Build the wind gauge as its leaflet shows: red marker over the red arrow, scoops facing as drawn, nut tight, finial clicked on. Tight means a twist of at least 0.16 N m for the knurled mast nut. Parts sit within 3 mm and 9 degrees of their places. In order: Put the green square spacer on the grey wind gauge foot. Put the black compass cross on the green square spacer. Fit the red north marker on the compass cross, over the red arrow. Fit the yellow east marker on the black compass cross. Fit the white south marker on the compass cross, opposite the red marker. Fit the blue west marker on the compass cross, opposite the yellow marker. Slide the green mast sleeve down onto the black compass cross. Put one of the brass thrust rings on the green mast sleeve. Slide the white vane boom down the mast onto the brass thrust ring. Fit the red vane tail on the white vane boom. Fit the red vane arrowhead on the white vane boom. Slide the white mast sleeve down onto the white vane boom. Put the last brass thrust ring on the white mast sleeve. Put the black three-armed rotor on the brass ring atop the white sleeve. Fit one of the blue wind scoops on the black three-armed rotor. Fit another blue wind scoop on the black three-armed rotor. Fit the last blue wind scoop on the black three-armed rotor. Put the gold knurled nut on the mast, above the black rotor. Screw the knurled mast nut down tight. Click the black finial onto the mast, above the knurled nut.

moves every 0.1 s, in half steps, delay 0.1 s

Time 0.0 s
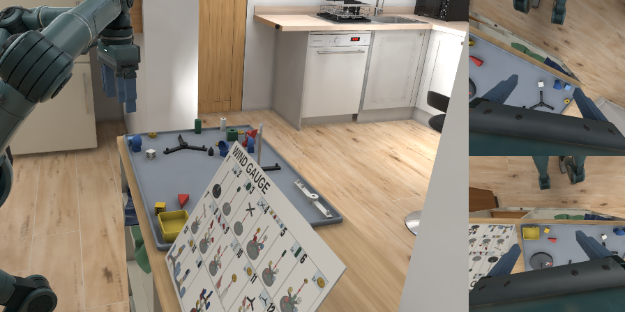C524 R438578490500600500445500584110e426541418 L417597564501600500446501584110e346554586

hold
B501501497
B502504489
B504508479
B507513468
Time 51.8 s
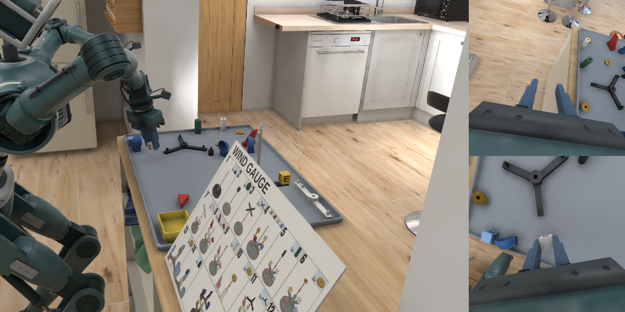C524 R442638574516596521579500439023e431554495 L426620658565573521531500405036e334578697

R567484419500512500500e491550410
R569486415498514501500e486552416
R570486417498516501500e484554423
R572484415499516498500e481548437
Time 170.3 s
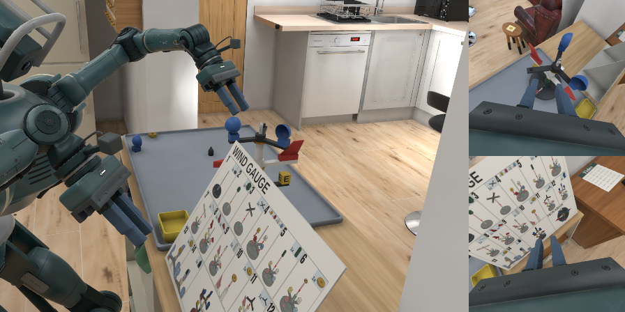C524 R467600398566574487481500402016e386588352 L504590525558572463447499415034e424567598

L436518589501456502500
L436518589501454502500
L435520587501454502500
L435520587501456502500
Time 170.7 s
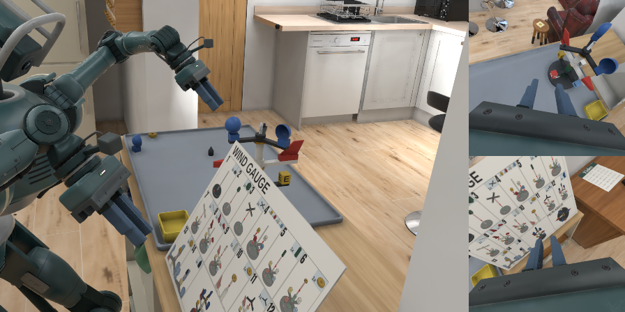C524 R467600398566574487481500402016e386588352 L490594544567573484477499403034e409572609

L435518587502456503500
L438518582502462503500
L442516574501470502500
L458512555501480502500
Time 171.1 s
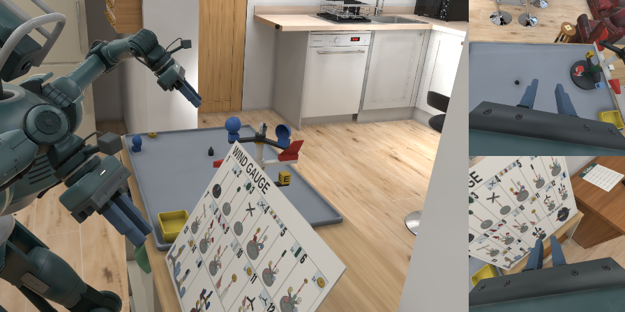C524 R467600398566574487481500402016e386588352 L476599562568573504507499400034e397582616

L474506536501488502500
L487504517501494502500
hold
hold
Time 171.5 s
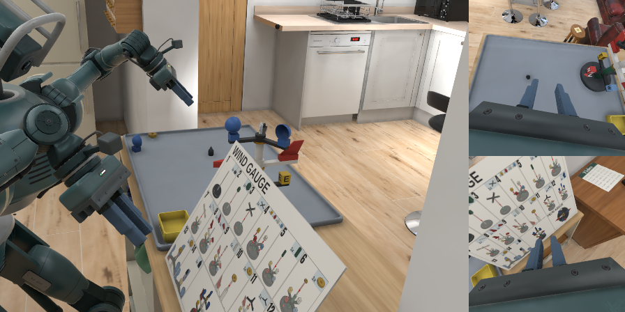C524 R467600398566574487481500402016e386588352 L470600569567573509514499401034e391589619

hold
B499502503
B498508510
L500500503 B496516520
B494524528
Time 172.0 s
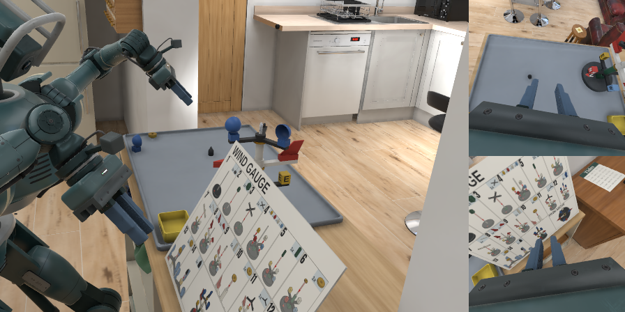C524 R468601400566574488482501402016e387588353 L469600571567574511516500401034e389588620

B492528533
B492529535
B493527534
B494523529
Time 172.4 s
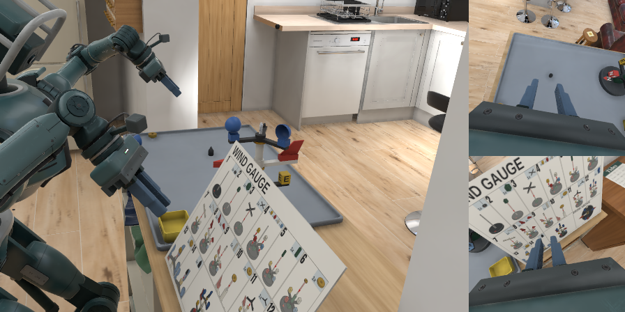C524 R472600422567574494491500400016e397588367 L457600593566574517525500403034e373589633

B495517520
B498508510
B499504506
B500508510
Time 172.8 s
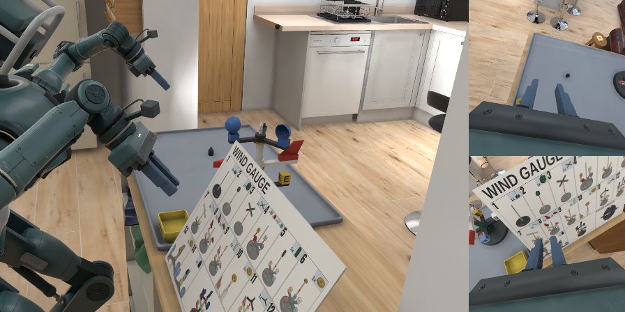C524 R474600437567574498498500400016e402588377 L448600606564574521531499405034e361589641

B499517520
B498525529
B497530534
B497530535
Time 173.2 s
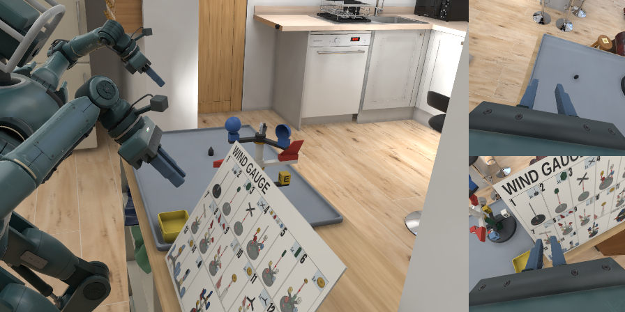C524 R476600450567574503503500400016e408588386 L441600617563574525537500407034e352589647

B497528533
B498523527
B498517519
B499508509
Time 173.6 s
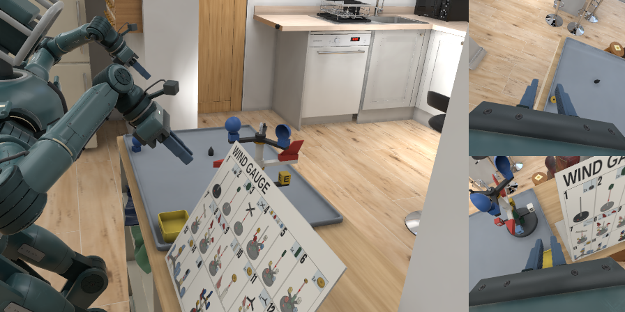C524 R478600473567574509513500401016e416588403 L426600636560574530545500411034e335589658

hold
hold
hold
hold
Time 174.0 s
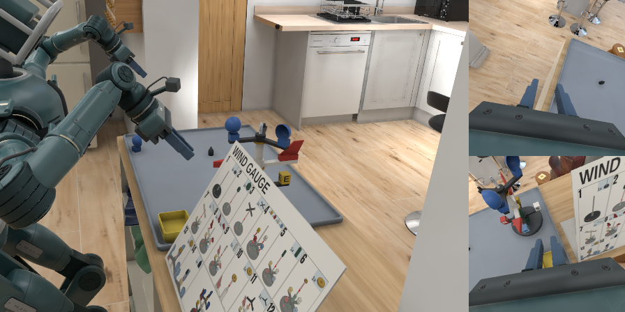C524 R478600477566574510515500401016e417588406 L424600639560574531547500412034e332589659

hold
hold
R492506523500492500519
R479514550500482500500
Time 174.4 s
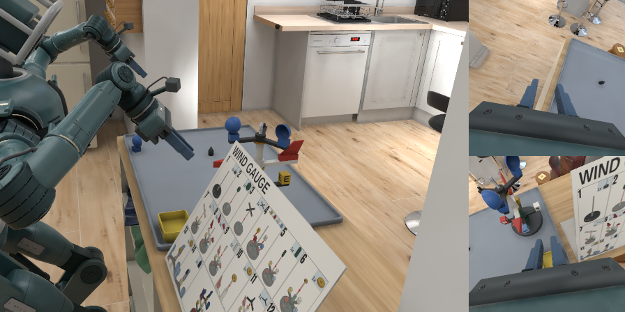C524 R478600477566574511515500401017e417588406 L424600639560574531547500412034e332589659

R468520578500472500500
R460526598500462500500
R456528606500452500500
R453528609500448500500e529468526
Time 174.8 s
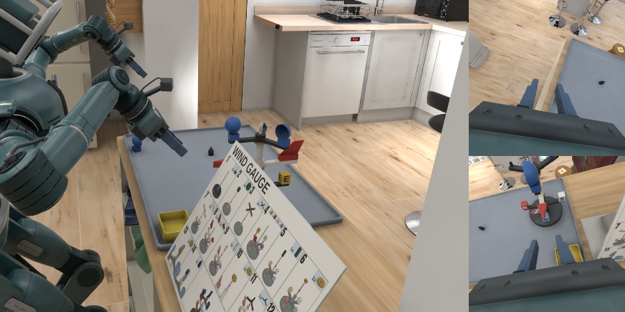C524 R470605496562574526538500408035e421584409 L424600639560574532547500412034e332589659

R452528607501444502500e531470529
R453528606501442502500e536476533
R452528604503440500500e538478539
R453526599502440499500
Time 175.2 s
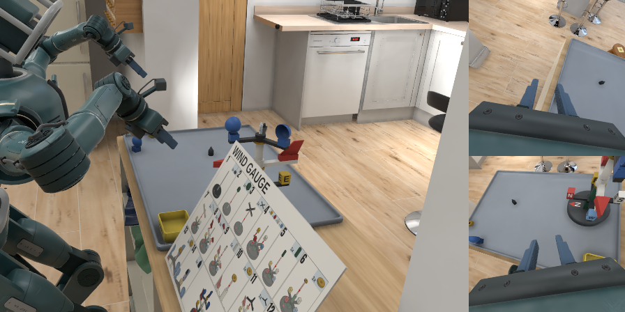C524 R460612519546574548573500431035e429578416 L424600639560574532547500412034e332588659

R453526599502440499500
R453526596501442502500
R452524594501440502500
R452524594502440499500e552494576
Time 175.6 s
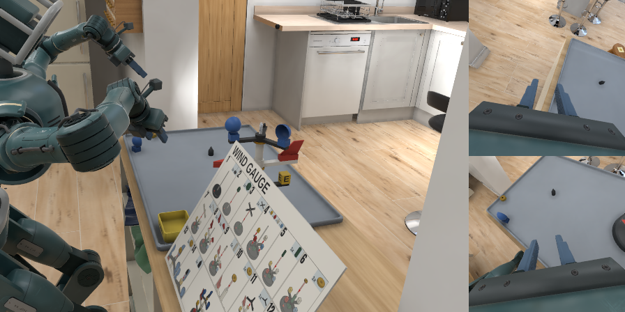C524 R449617540521574563595500469035e439574428 L424600639560574532547500412034e332589659

R452526594502440499500e552500586
R452526594500442500500
R451526595501442502500
R450528598503442500500
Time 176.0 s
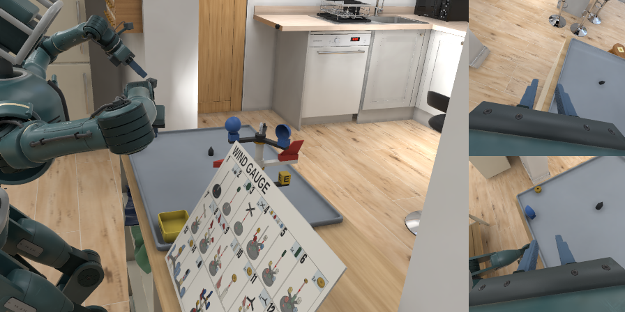C524 R439623560491575566599500512035e451575446 L424600639560574532547500412034e332589659

R449530599503444500500
R452528597502448499500
R455526592502456499500
R460524581500464500500
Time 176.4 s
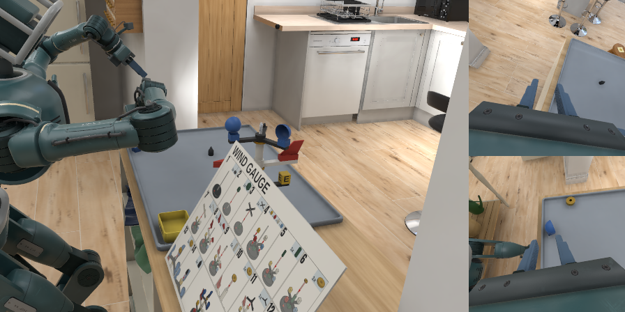C524 R428629581466574558586500551035e459585472 L424600639560574532547500412034e332589659

R467518561500474500500
R479512540502486499500
R491506519502494499500
Re499498506
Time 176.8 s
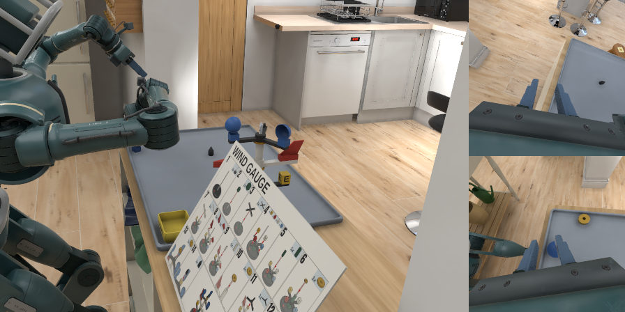C524 R421633593456574551576500565035e459591490 L424600639560574532547500412034e332589659

hold
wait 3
R502500499
hold
hold
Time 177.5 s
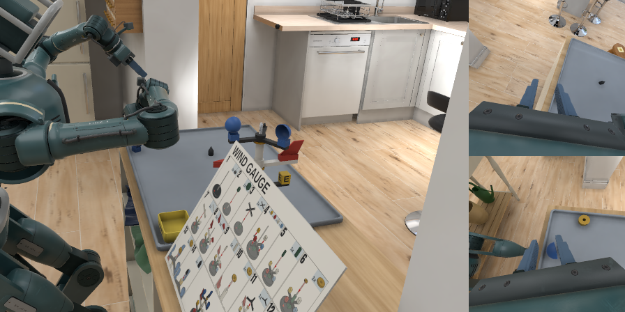C524 R421633593456574551576500565035e459591491 L424600639560574531547500412034e332588659

hold
R500520500
R500540500
R501550502501502502500
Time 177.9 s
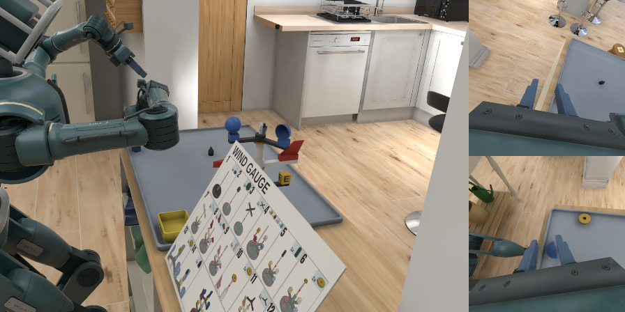C524 R422636593456574551576500565035e459592491 L424600639560574531547500412034e332588659

R501546502
R502540499
R502530499
R500518500
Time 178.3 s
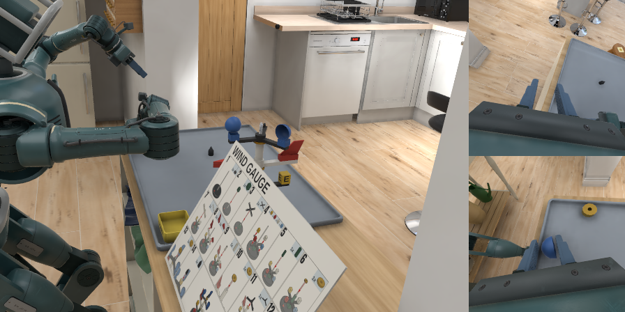C524 R422645593456573552577500564035e459598491 L424600639560574531547500412034e332588659

R500506500
hold
R500502500497500500465
hold
R500502500500500500500
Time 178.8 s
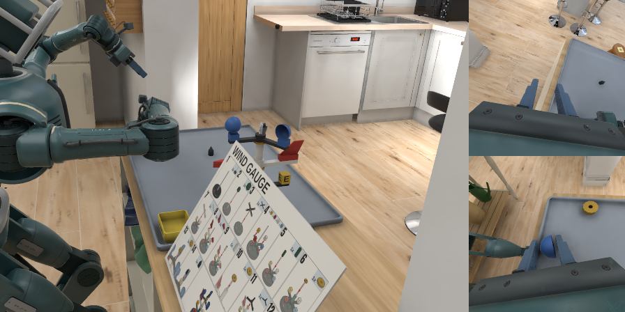C524 R422646593456573552577500564035e459598491 L424600639560574531547500412034e332588659

hold
hold
hold
R502500499
R509488491
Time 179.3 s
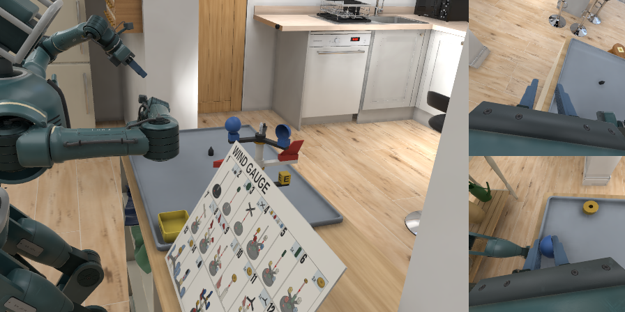C524 R422646593456574552577500564022e459599491 L424600639560574531547500412034e332588659

R519474479500504500500
R535456467500508500500e505468456
R552444460500514500500
R564436456500516500500
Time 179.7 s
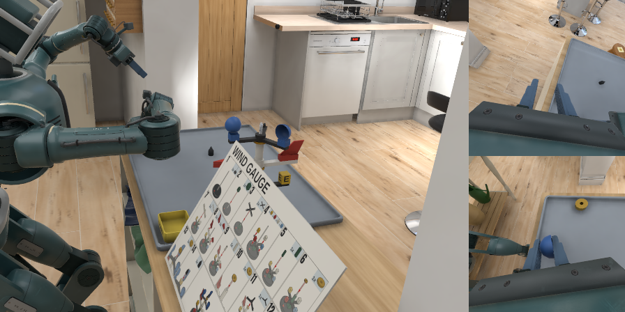C524 R428640588459574554580500561022e460595485 L424600639560574531547500412034e332589659

R570434457500514500500
R573438454500516500500
R574438456500520500500
R574438456500520500500
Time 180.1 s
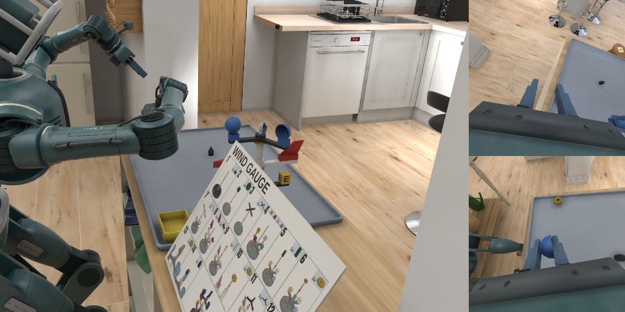C524 R441627579465573558586500552022e460589472 L424600639560574531547500412034e332589659

R574436456500522500500
R574436456500524500500
R576436455500524500500
R576438455500524500500
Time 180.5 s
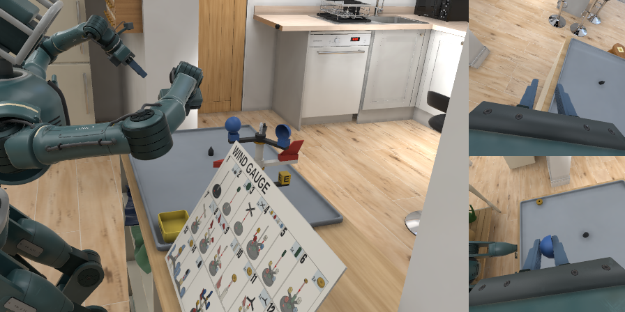C524 R460611568477573564594500534022e458584461 L424600639560574531547500412034e332589659

R576438455500524500500
R577440454500524500500e487474475
R579444452500524500500e486474478
R582450450500526500500
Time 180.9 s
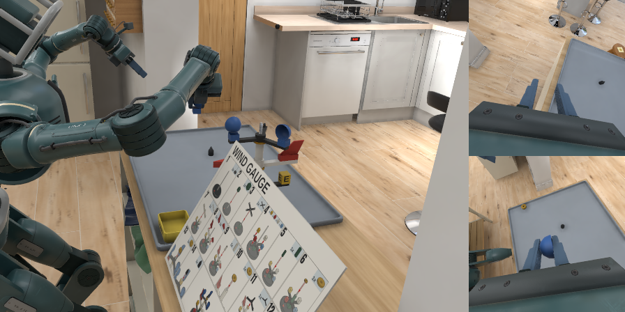C524 R477598558488573567599500517022e455579455 L424600639560574531547500412034e332589659

R586458448500526500500
R590468444500524500500
R589478443500524500500
R591490441500522500500
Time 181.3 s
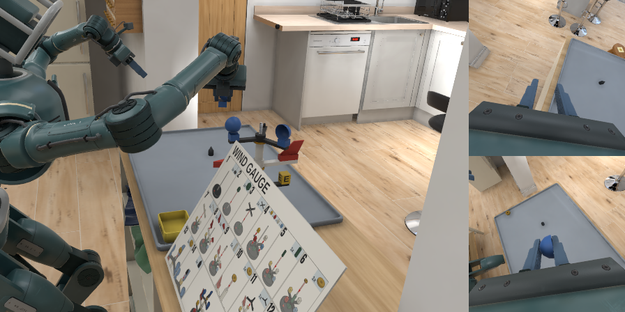C524 R496589546500573569600501498022e453576452 L424600639560574531547500412034e332589659

R592498443502520499500
R586508448500518500500
R575512453499516498500
R556514464499510498500
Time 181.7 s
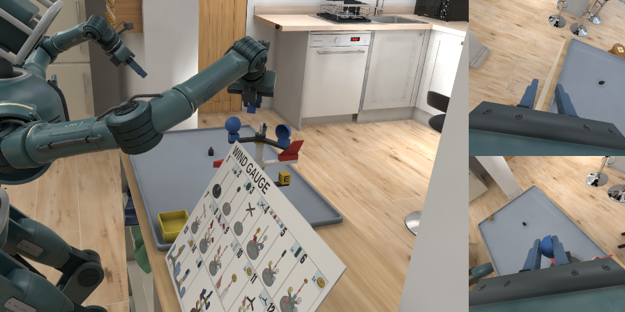C524 R515589534510573568599501484022e454577452 L424600639560574531547500412034e332589659

R535512477500506500500
R517504490
R505500496
hold
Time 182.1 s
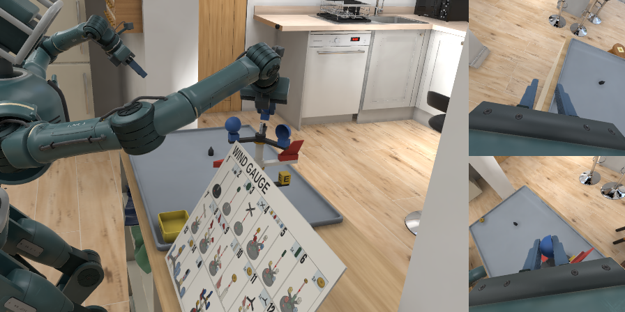C524 R521591530513573568598501480022e455578454 L424600639560574531547500412034e332589659

hold
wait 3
R498498501
hold
hold
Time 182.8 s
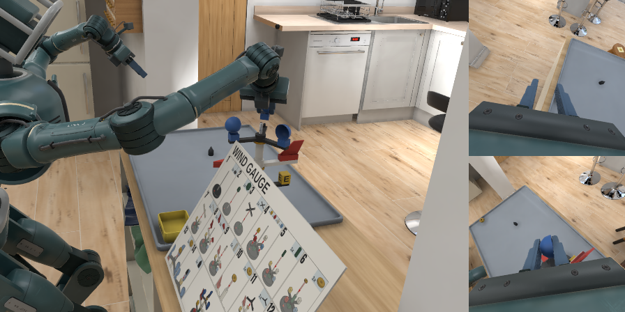C524 R521591530513573568598501480022e455578454 L424600639560574531547500412034e332589659

hold
R500508500498500497500
R499516498496500495500
R499518498
R500518500
